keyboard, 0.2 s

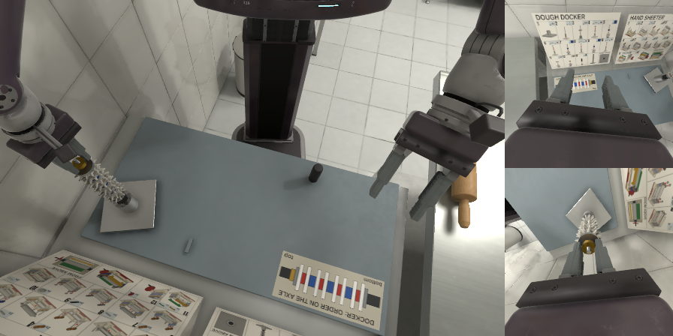R -354 531 264, 0 100 0, -45 0 -89, 25. L 216 411 142, -39 68 -62, -83 2 55, 53. Base. Camera 849, 1 91 42, 100 -1 0

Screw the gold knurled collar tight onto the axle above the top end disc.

R> e24 x8
